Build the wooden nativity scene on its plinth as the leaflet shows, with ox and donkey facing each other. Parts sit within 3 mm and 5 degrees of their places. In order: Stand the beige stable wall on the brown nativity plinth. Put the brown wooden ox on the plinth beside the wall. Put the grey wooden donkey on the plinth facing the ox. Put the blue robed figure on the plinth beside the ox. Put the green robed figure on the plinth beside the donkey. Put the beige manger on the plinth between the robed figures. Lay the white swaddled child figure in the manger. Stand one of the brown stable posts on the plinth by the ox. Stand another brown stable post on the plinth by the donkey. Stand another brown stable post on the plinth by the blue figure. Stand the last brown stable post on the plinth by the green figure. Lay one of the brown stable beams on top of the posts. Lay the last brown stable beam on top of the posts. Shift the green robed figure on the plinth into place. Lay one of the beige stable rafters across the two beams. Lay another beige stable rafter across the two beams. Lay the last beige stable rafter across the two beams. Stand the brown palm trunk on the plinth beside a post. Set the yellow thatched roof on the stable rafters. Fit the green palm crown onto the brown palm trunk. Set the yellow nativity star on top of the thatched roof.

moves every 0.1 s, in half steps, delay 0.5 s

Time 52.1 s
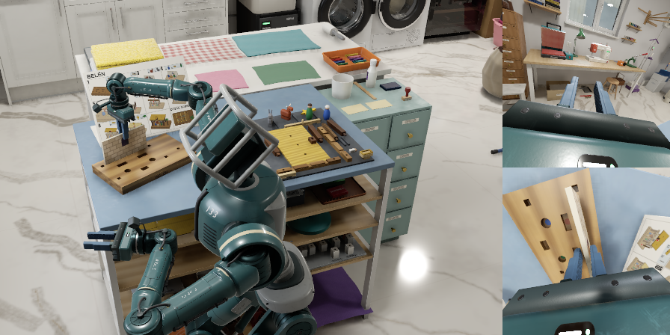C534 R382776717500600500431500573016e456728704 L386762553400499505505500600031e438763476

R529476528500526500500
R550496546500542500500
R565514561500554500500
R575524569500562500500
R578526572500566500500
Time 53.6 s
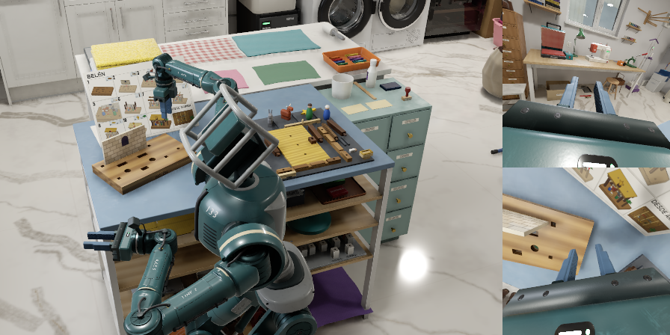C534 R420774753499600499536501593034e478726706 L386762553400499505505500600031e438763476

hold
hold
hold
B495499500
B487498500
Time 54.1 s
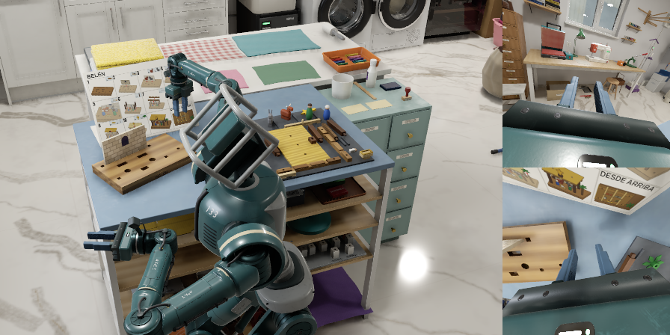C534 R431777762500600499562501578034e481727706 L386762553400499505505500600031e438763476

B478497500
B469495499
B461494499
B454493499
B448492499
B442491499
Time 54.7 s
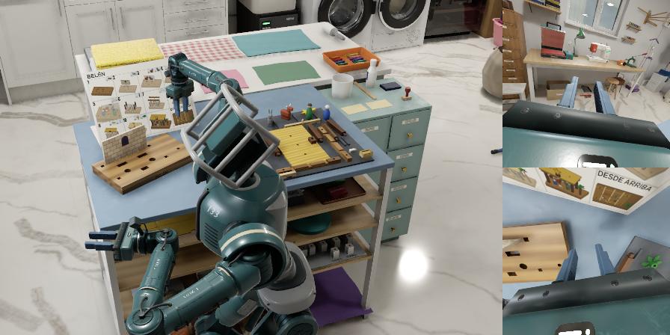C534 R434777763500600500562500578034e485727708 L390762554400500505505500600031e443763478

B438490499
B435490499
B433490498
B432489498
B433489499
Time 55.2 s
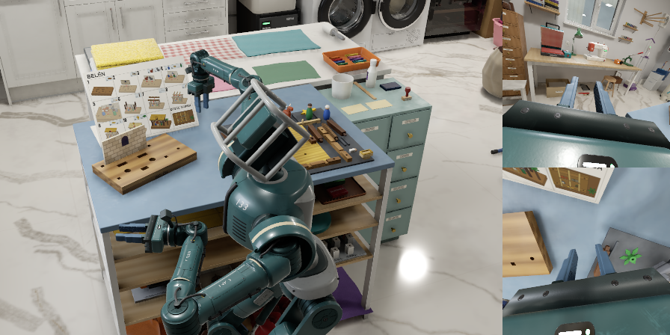C534 R457777773500600500562500578034e511727718 L412762564400500505505500600031e467763487

B435490499
B438491499
B442491499
B447492499
B453493499
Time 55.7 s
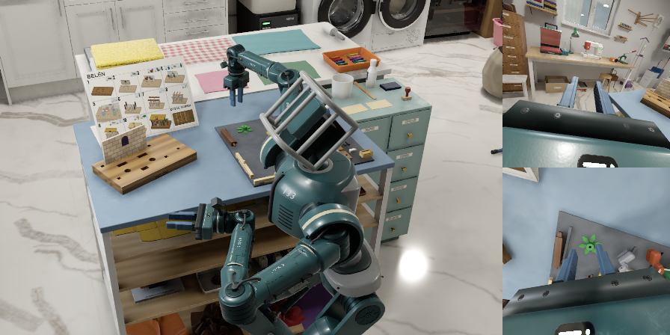C534 R493777786500600500563501578034e546727732 L447762578400499506506500600031e501763501

B460494499
B468495499
B477496499
B486497500
hold
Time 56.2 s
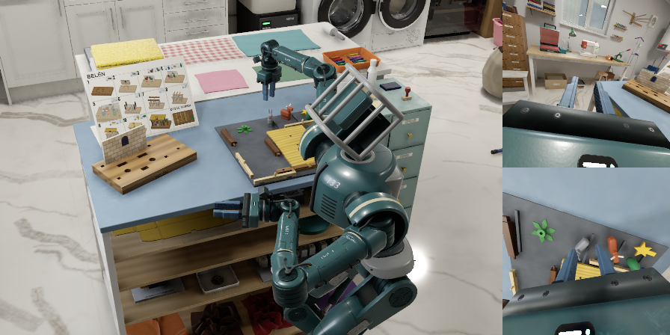C534 R524777798500600499563501578034e576727742 L478762590400499506506500600031e530763512

hold
hold
hold
hold
hold
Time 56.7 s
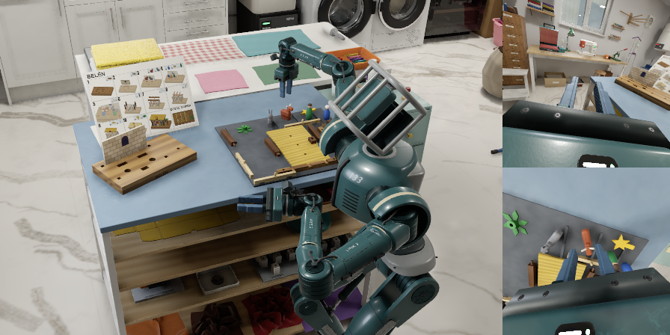C534 R538777803500600499563501577034e587727747 L491762595400499506506500600031e541763517

hold
R500506500
R500512500
R500520500500502500500
R500524498
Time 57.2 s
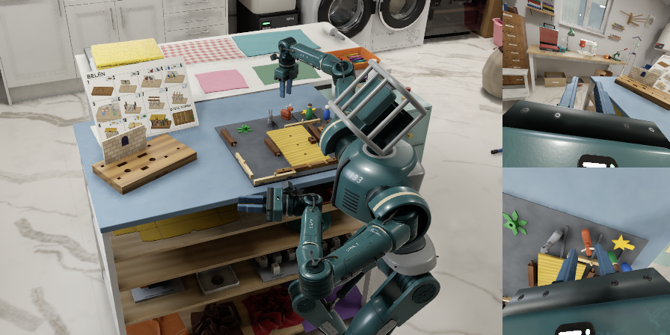C534 R537777803500600499563501578034e587727747 L490762595400499506506500600031e540763517

R498520499
R500514500
R500508500
hold
hold
hold
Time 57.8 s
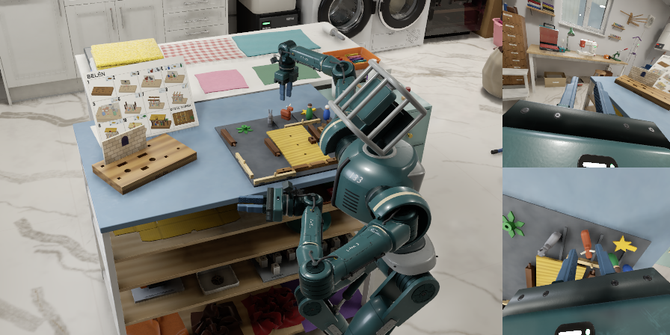C534 R537781803500600499564501577034e587728747 L490762595400499506506500600031e540763517

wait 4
R500508500
R500518500
R500530500502502500500
R498538500
R500540500
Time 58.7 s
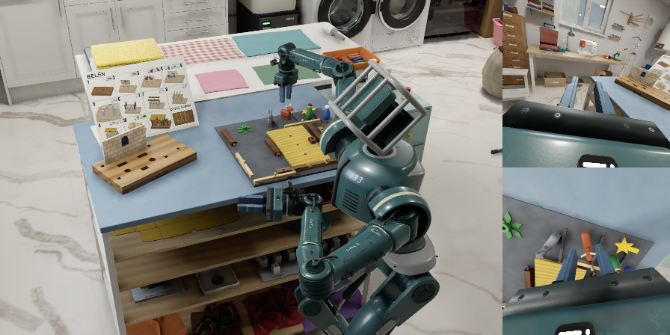C534 R537783803500600500564501577034e587729747 L490762595400499506506500600031e540763517

R500538498
R500530500
R500522500
R500514500
R500508500
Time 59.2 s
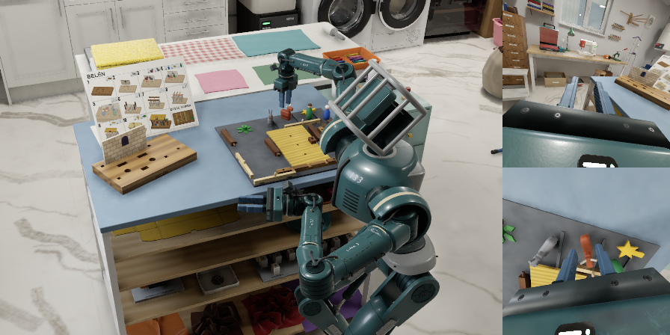C534 R537790803500600500565500576034e588730747 L490762595400499506506500600031e540763517

R500504500
hold
hold
R500500500500500500466
hold
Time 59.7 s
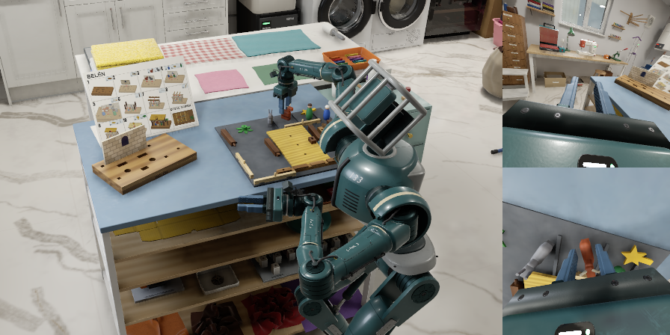C534 R537797803500600500565500576034e588732748 L490762595400499506506500600031e540763517

hold
hold
hold
hold
hold
hold
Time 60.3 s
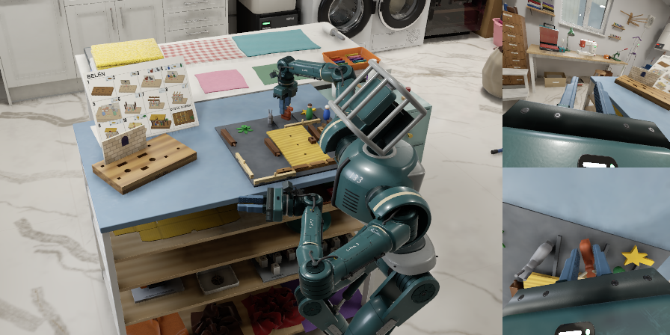C534 R537797803500600500565500576022e588732748 L490762595400499506506500600031e540763517

R500490500
R500480500
R500464502
R500452500
R502446500
R500442500
R500440500
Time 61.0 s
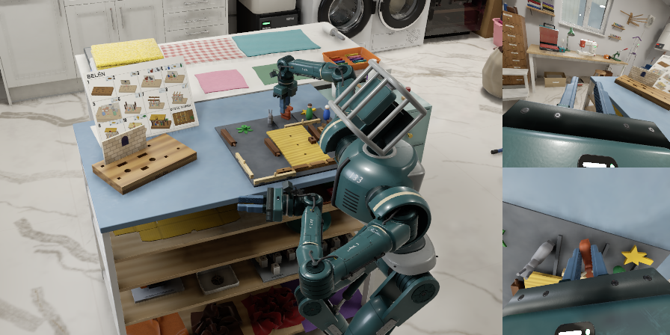C534 R537796803500600500565500576019e588732748 L490762595400499506506500600031e540763517

R500442498
R494448491500494500500
R484456483500488500500e493492497
R467468465500476500500
R452482443500462500500
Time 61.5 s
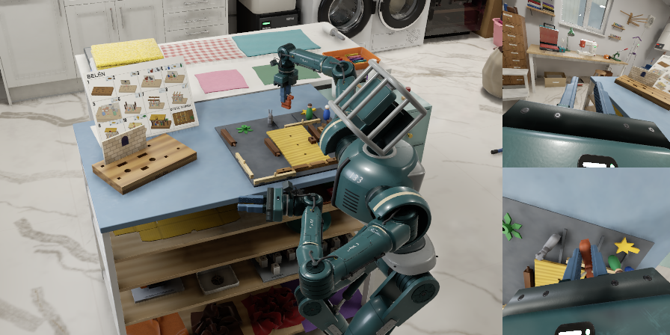C534 R537782803500600500565500576019e587728747 L490762595400499506506500600031e540763517

R443490431500454500500
R435496425498450500500
R432498421498448500500
R432498421498448500500
R432498421498448500500
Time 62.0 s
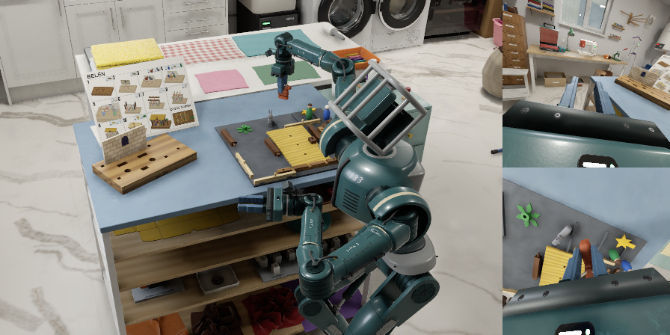C534 R530770795500600501549499587019e586724745 L490762595400499506506500600031e540763517

R432500421498448500500
R432498421500448500500
R432498421500448502500
R432498421499448502500
R433498423498448500500
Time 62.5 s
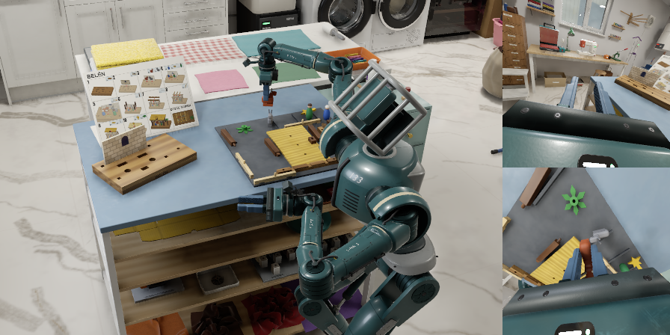C534 R512769774500600500502500600019e581724745 L490762595400499506506500600031e540763517

R435498425500450500500
R441498430498454500500
R455498447499466502500
R470500466499478502500
R486498483498488500500
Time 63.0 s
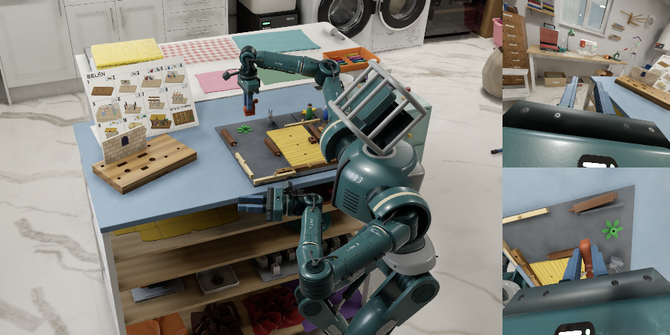C534 R494768752500600500454500589019e568726745 L490762595400499506506500600031e540763517

R495498495500496500500
hold
hold
B501500500
B505501500
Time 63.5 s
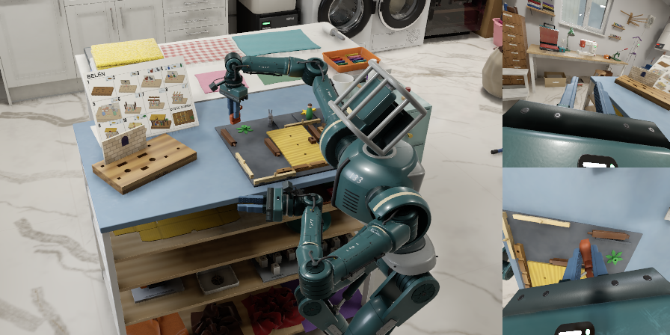C534 R483768739500600499431501572019e558722741 L490762595400500506506500600031e540763517

B512502500
B521503500
B530504499
B539505499
B546507499
B552508500
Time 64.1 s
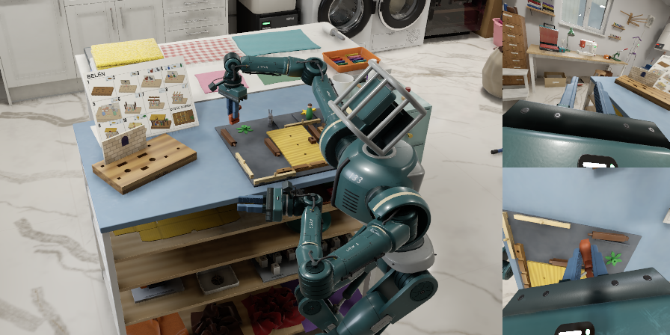C534 R482768739500600499431500572019e556722740 L489762594400499506506500600031e538763516

B557508500
B561509499
B564509499
B567510499
B568510499
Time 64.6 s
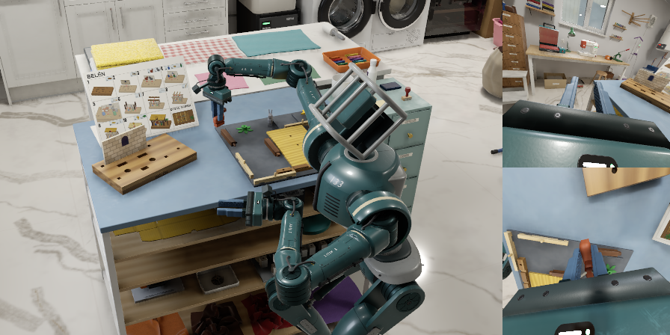C534 R463768732500600499431500572019e535722733 L470762588400499507507500600031e517763508

B568510499
B566509499
B564509499
B560509499
B555508499
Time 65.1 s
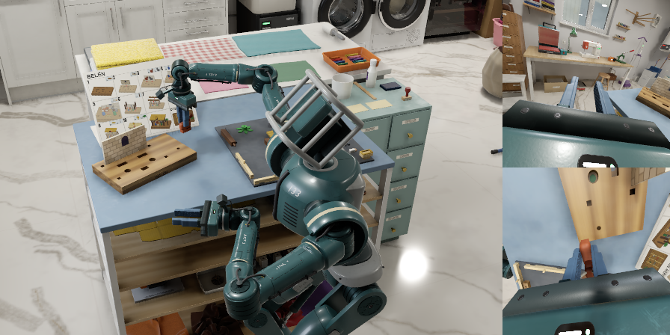C534 R434768722500600499431500572019e509722723 L440762577400499507507500600031e490763499

B549507500
B543506500
B536505499
B528504499
B520503500
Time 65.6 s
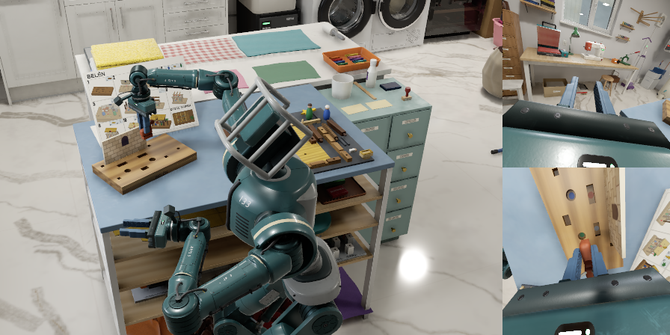C534 R397768709500600499431500573019e469722709 L402762565400500507507500600031e449763485

B511502500
hold
hold
hold
hold
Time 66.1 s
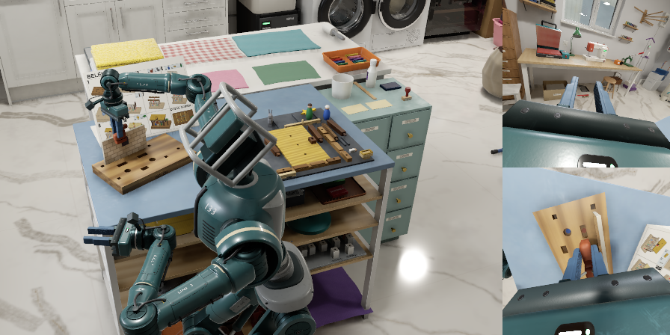C534 R379768703500600499432500573019e454722704 L384762558400500508508500600031e434763480

hold
hold
R502510500
R503524497
R505542495
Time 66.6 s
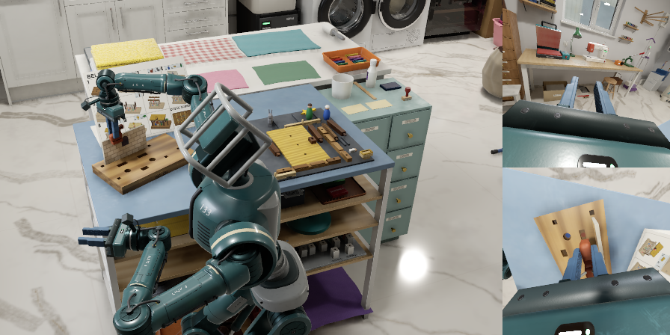C534 R377768702500600499432500573019e451722703 L382762558400499508508500600031e431763479

R509554494
R509560494
R507558494
R505548497
R503536497
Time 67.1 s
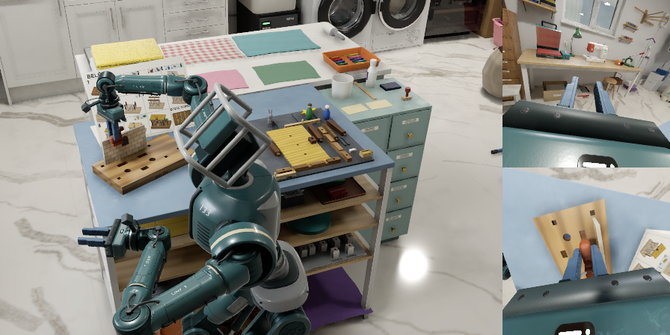C534 R377771702500600499431500573019e452723704 L382762557400499508508500600031e431763479

R501522498
R500512500
R500506500
hold
hold
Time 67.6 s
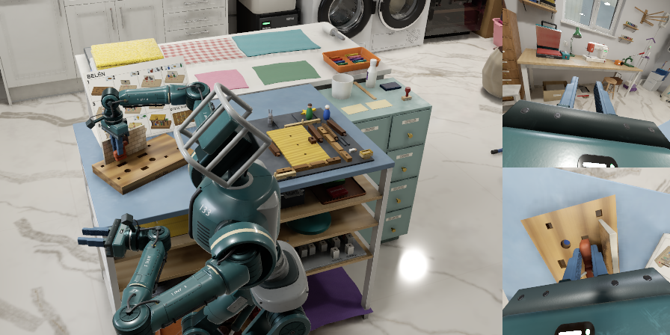C534 R379787700500600499432500573019e454732708 L382762558400500508508500600031e431763479

hold
hold
hold
hold
hold
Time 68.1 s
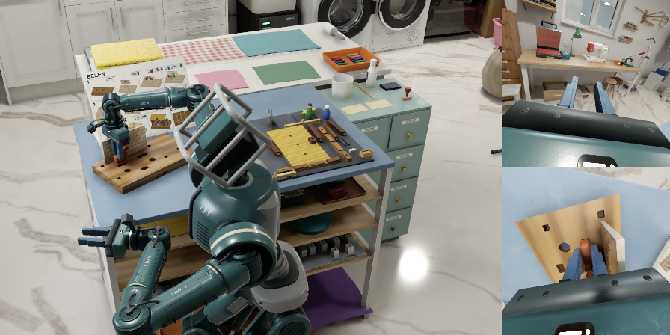C534 R379789700500600499432500573019e454733708 L382762557400499508508500600031e431763479

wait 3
R500502502
R502504501
R502506500
R500506500
R500508500
R500510500
R500512498
R500512500
R500510500
R500508500
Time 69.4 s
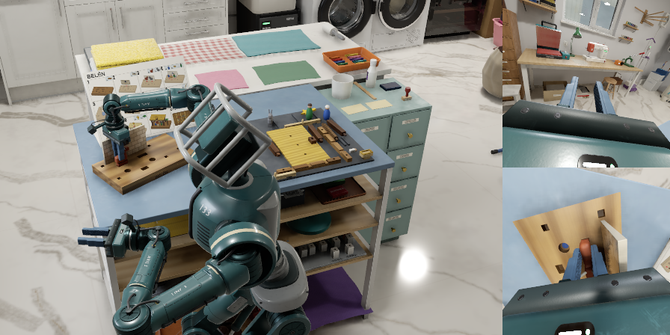C534 R379790700500600499432500573019e454734709 L382762557400499508508500600031e431763479

R500506500
hold
hold
R500502500500500500510
R500502500500500500509
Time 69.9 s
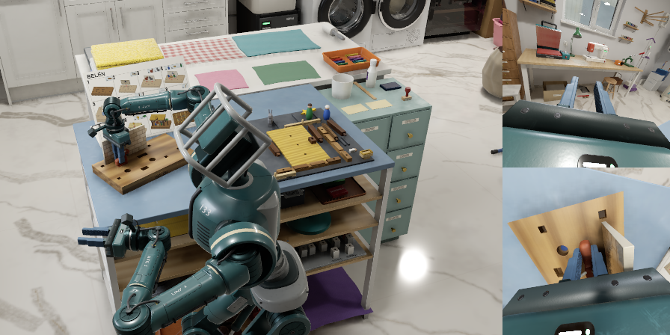C534 R379794700500600499431500573019e454735709 L382762557400499508508500600031e431763479

hold
hold
hold
hold
R500492500
R500482500
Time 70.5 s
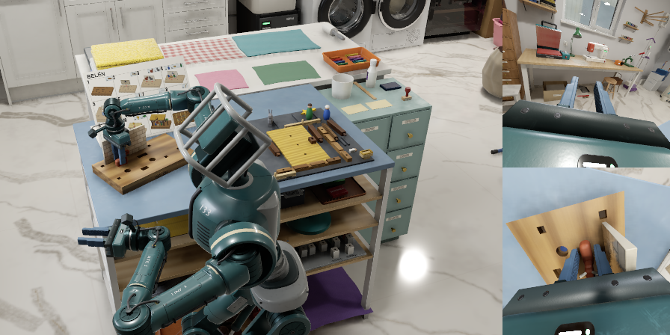C534 R379794700500600499431500573028e454735709 L382762557400499508508500600031e431763479

R500468500
R502458500500500500506
R509454494
R520452487
R539458483500498500500
R555464487500494500500
R564474512500490498500
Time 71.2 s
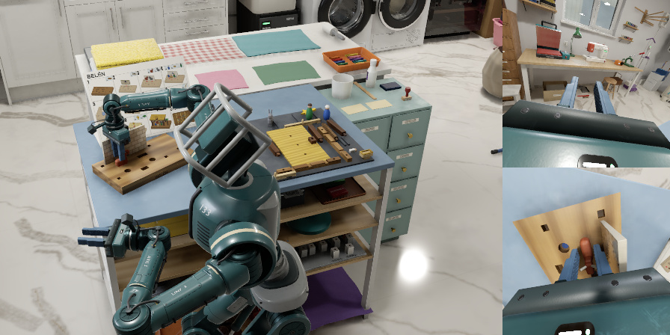C534 R379789700500600500432500573028e454734709 L382762557400499508508500600031e431763479

R568484538500484498500
R568494562500478498500
R566498579500476498500
R563498586500474498500
R564498588500474500500
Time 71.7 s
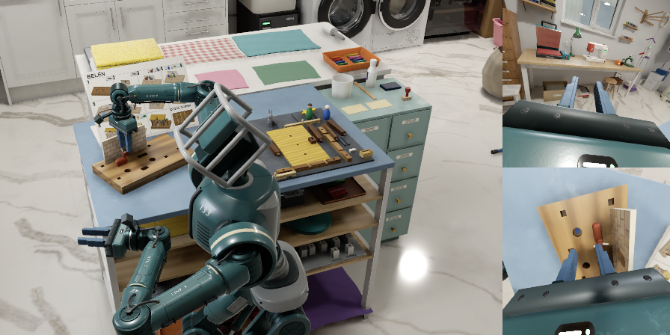C534 R391777698500600500428500570034e465729709 L382762557400499508508500600031e431763479

R564498588502474500500
R563498586502474500500
R563498584501474498500
R563496586500474498500
R563496586500474500500
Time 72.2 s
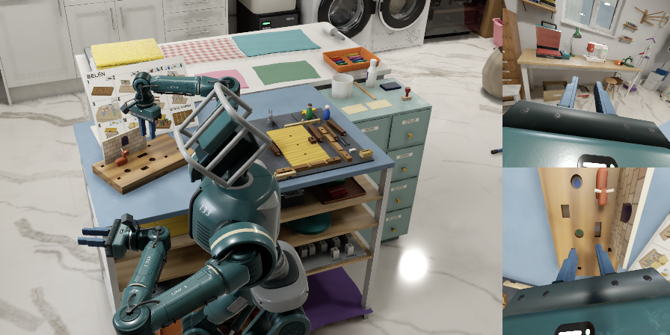C534 R407776717500600499416501554034e480726708 L382762557400499508508500600031e431763479

R563498584502474500500
R560498581502476500500
R554498574502478500500
R542500556500482500500
R527500537500488500500
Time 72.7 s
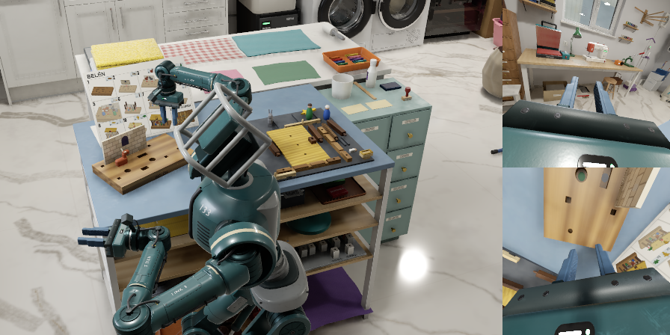C534 R426775743500600499404500529034e491727706 L382762557400499508508500600031e431763479

R512500518
R503500505
R500500500501500498500
hold
B499500500
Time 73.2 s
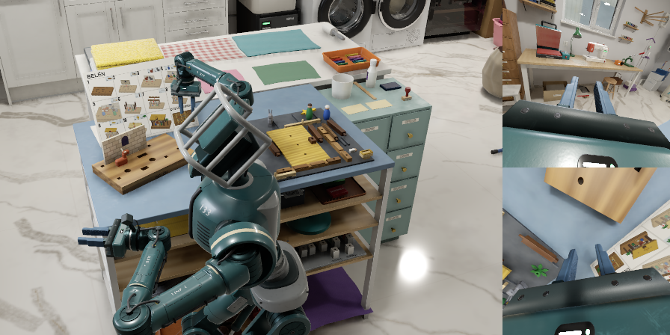C534 R439775760499600499401499511034e491729707 L382762557400499508508500600031e431763479

B494499500
B486498500
B476498499
R502500501 B465497499
B456495499
